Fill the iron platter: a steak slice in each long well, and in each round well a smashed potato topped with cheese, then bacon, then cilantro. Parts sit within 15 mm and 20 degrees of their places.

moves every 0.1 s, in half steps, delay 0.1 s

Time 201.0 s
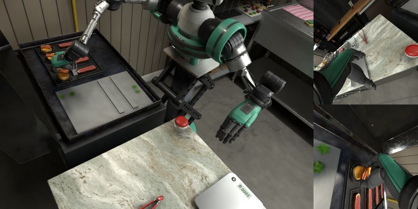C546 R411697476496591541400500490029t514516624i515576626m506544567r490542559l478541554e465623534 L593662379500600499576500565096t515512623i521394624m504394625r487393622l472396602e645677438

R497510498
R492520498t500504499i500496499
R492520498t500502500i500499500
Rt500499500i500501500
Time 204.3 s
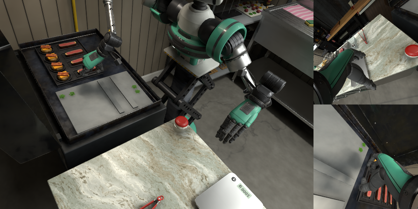C546 R452693471491597522418505443025t516519606i517574608m506544574r490540566l478539559e461615553 L593662379500600500576500565096t515512623i521394624m504394625r487393622l472396602e645677438

R600498490487464490500t500502500i500497499m500500499r500500499l501500499e499500513
R601500493488464489500i500499500m500500501r500499500l501500500e499500513
R600498490490464490500t500501500i500498499m500499500r500500499
R601502493490464490500i500501500m500500501r500500501l500500501
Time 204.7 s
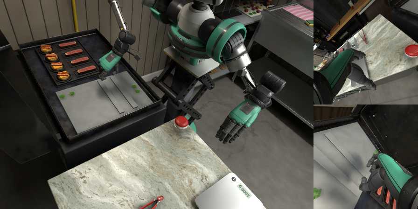C546 R473693468492599512435504424022t516520606i517571607m506544574r490540566l479539559e461614555 L593662379500600499576500565096t515512623i521394624m504394625r487393622l472396602e645677437

R600498490489464491500t500501500
R599502492489464491500
R597514491489466491500
R592530493492472491500e499518469
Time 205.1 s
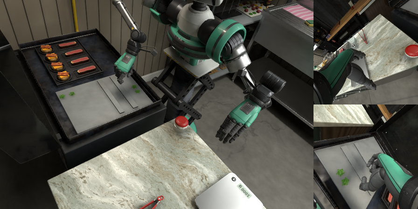C546 R493694466496600504456502410022t516521606i517572607m506544575r490540566l479539560e461617553 L593662379500600499576500565096t515512623i521394624m504394625r487393622l472396602e645677437

R566548494495482493500
R534558497
R512548500
hold
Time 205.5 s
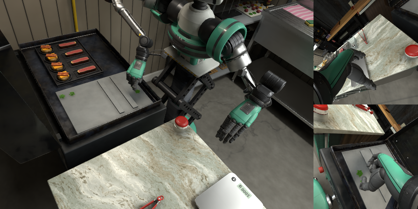C546 R505704465499600501466500406021t516522606i517572607m506544575r490540566l479539560e461623547 L593662379500600500576500565096t515512623i521394624m504394625r487393622l472396602e645677438

hold
hold
hold
hold
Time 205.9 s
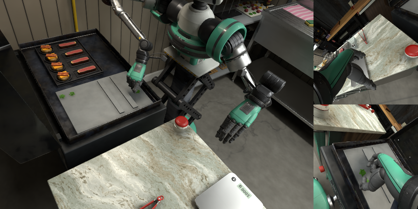C546 R505705465500600500466500406021t516522606i517572607m506544575r490540566l479539560e461623547 L593662379500600499576500565096t515512623i521394624m504394625r487393622l472396602e645677438

hold
R498510499499494502500
R499518497499486502500
R499524497500488500500
R499522497500492500500t500502500i500498500
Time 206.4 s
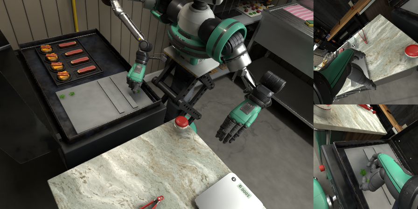C546 R504707464499600500471499404021t516522606i517572607m506544575r490540566l479539560e461624547 L593662379500600499576500565096t515512623i521394624m504394625r487393622l472396602e645677438

R498518499t501505500i501496500
R500510500i501496500
Ri500496500
Rt500502500i500496501
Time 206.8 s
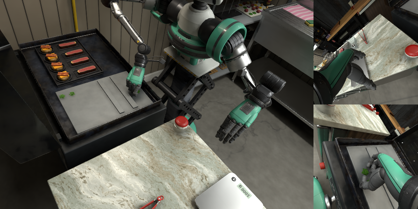C546 R504710464499600500473500404015t517526606i518568607m506544575r490540566l479539560e460626547 L593662379500600499576500565096t515512623i521394624m504394625r487393622l472396602e645677438

Ri500496501
Rt500502500i500496500
Rt500499500i500499500m500500499
Rt500501499i500499499m500500497r500500497l500501498
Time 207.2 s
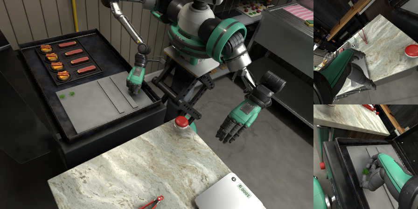C546 R504710464499600500473499404012t517527607i518565608m506544575r490540566l479539560e460626547 L593662379500600499576500565096t515512623i521394624m504394625r487393622l472396602e645677438

Rt500502499i500498499l501500497
R500494500m500500497r500500497l501500497e501490498
R500480500m500500497r500500497l500500498e501482503
R497462501i500497500m500500497r500501498e501472510
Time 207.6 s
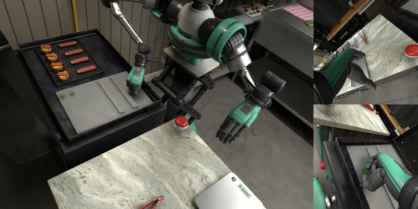C546 R504709464499600500473500404011t517528606i518564607m506544571r490540563l479539557e461625547 L593662379500600499576500565096t515512623i521394624m504394625r487393622l472396602e645677438

R490446501500502500500r500501498l500501499e500464521
R475442504500506500500t500502499e501464531
R455454506500508500500e499470543
R436464507500508500500
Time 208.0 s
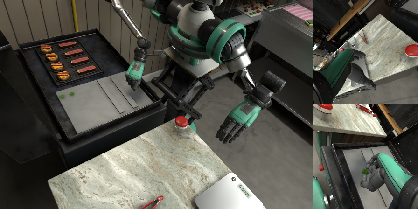C546 R501699465499600500471500404010t517529606i518564608m506544568r490541561l479540555e461618553 L593662379500600500576500565096t515512623i521394624m504394625r487393622l472396602e645677438

R427488511501508498500
R425492510500508500500
R424498512500508500500
R423498509500508500500
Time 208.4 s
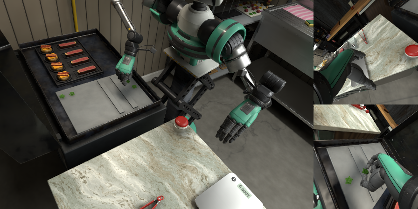C546 R487696467499600500466499406010t517529606i518564608m506544568r490541561l479540555e460618563 L593662379500600499576500565096t515512623i521394624m504394625r487393622l472396602e645677437

R423500509500508500500e501496535
R423500509500508500500
R424498512500508500500
R424500512500508500500
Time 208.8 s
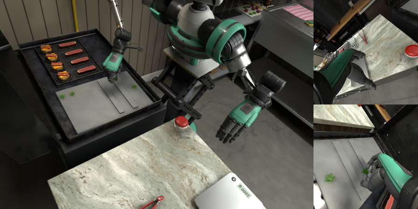C546 R471696469500600500461500408010t517529606i518564608m506544568r490541561l479540555e460618569 L593662379500600499576500565096t515512623i521394624m504394625r487393622l472396602e645677437

R422498511499508502500t501500500i501497498
R423500509499508502500
R425500510500508500500
R425500510500508500500
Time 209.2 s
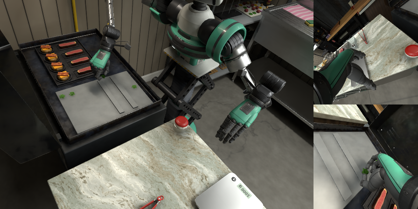C546 R456696471499600500456499410010t518529606i518563607m506544568r490541561l479540555e460619573 L593662379500600499576500565096t515512623i521394624m504394625r487393622l472396602e645677437

R425498510500508500500e499514511
R424500512502508501500
R422498511499510502500
R424500512499508502500
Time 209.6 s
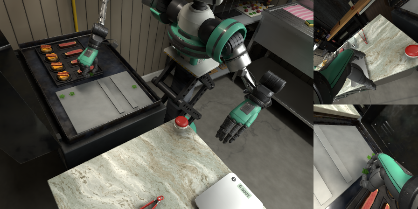C546 R441696473500600501451500413010t518529606i518563607m506544568r490541561l479540555e460621575 L593662379500600499576500565096t515512623i521394624m504394625r487393622l472396602e645677438

R423498509499508502500
R425498510500508500500
R425498510500508500500
R425500510500508500500
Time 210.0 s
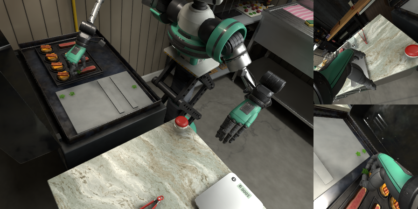C546 R426696475500600500446500416010t518529606i518563607m506544568r490541561l479540555e460623574 L593662379500600499576500565096t515512623i521394624m504394625r487393622l472396602e645677438

R425502510
R433504508
R448510507e497508482
R466510503
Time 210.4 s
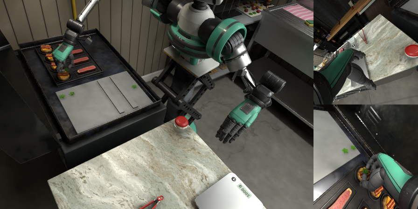C546 R412697477500600500444500417010t518529606i518563607m506544568r490541561l479540555e459625570 L593662379500600499576500565096t515512623i521394624m504394625r487393622l472396602e645677438

R485506503
hold
hold
hold
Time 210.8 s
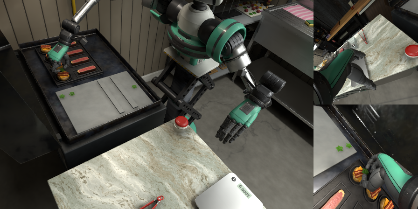C546 R409698478500600500444500417010t518529606i518563607m506544568r490541561l479540555e459626570 L593662379500600499576500565096t515512623i521394624m504394625r487393622l472396602e645677438

hold
hold
hold
R502514501
R503528502t499501500i500499500
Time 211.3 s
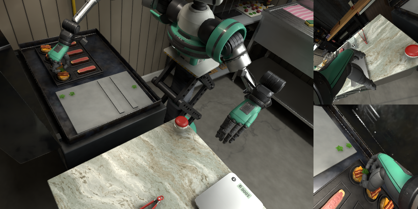C546 R409699478499600500444500417010t518529606i518563607m506544568r490541561l479540555e459626570 L593662379500600499576500565096t515512623i521394624m504394625r487393622l472396602e645677438

R503528502t500501500
R500512500t500499500i500501500
Rt500498500
Rt500497500i500502500
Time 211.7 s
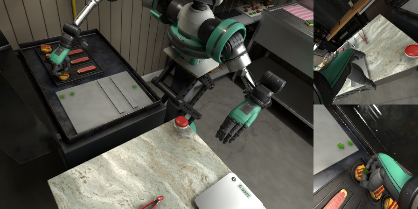C546 R409703478499600500444500417011t518528607i518564607m506544568r490541561l479540555e459627569 L593662379500600499576500565096t515512623i521394624m504394625r487393622l472396602e645677438

Rt500497500i500503500
Rt499495500i499506500m500500501r500500501l500500501
Rt499497500m500500503r500500502l500500502
R500498500t499500500i499502500m500500504r500499503
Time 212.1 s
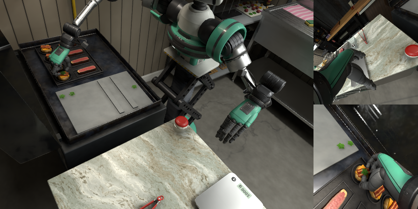C546 R409703478499600500444500417019t517523607i517570607m506544570r490541562l478540556e459627569 L593662379500600499576500565096t515512623i521394624m504394625r487393622l472396602e645677438

R512482500t499498500i499503500m500500504r500499503l500500502
R526462499r500500502
R559460497t500498500r500500502
R594474496502498501500m500500501l500499501e506474529
